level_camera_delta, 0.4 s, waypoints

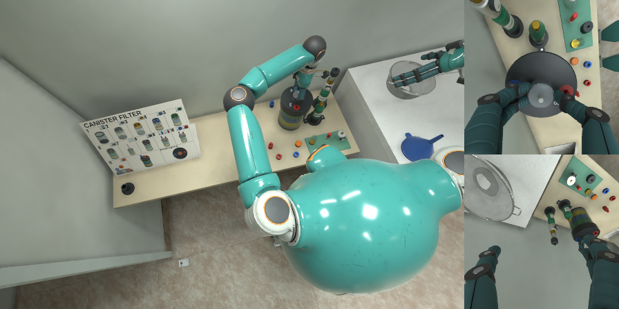R 548 620 535, -38 81 44, -76 0 -65, 126, tips 0 -75 146, 12 74 147, -12 74 147. L 211 772 567, -1 100 0, -11 0 -99, 32, tips 0 25 144, 12 -23 146, -12 -24 146. Base. Camera 988, -8 93 37, 100 8 0

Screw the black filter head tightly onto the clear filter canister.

R500500499500500500500m500500500 L504502474499500500486t500462479i500530487m500531487 B500501500
